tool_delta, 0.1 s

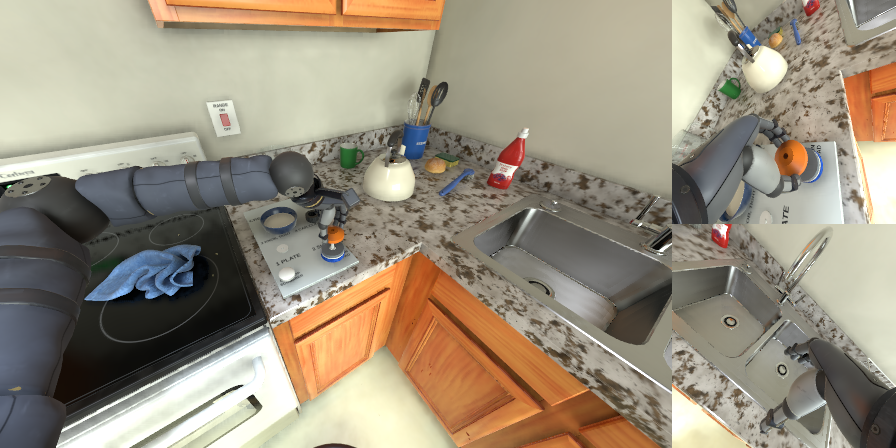R 573 256 78, 0 100 0, 75 0 66, 96, tips 15 -12 123, 21 106 124, 4 106 125, -13 107 122, -28 104 102. L -10 364 423, 0 100 0, -49 0 -87, 50, tips 15 -13 125, 24 -78 125, 6 -77 125, -10 -41 57, -22 -42 51. Base. Head 4 39. Camera 447, 0 63 78, 100 0 0

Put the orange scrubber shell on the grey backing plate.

R501500500 L501501504499500500485t501482498i499510499m500508498r500499499l500500500 B500500500 E499500
